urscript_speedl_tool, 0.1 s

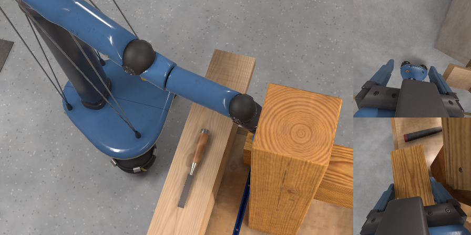R 147 1478 553, 54 82 -17, -30 0 -95, 90. L 180 1386 1119, 5 100 -3, -23 -1 -97, 94. Camera 1637, -10 91 40, 99 11 0

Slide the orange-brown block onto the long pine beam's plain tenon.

speedl(in_tool([-0.007, -0.090, -0.003, 0.00, 0.00, 0.00]), a=5) # right
rq_move(44) # right
speedl(in_tool([0.000, 0.000, 0.000, 0.00, 0.00, 0.00]), a=5) # left
rq_move(0) # left
